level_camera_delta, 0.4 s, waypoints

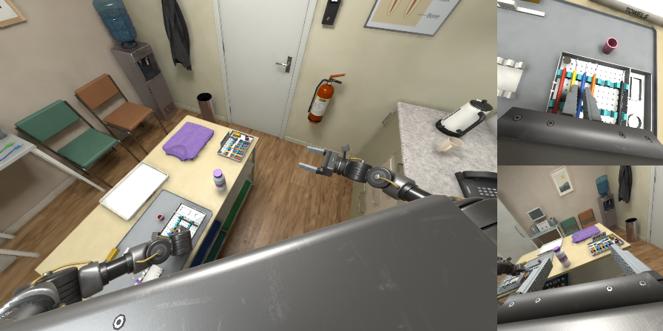R 252 584 441, -87 16 48, 50 15 86, 110. L -356 831 154, -53 82 23, 40 0 92, 12. Base. Camera 881, 0 83 56, 100 0 0

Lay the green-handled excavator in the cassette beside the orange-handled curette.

R500500500 L439483362495500489500 B500500500
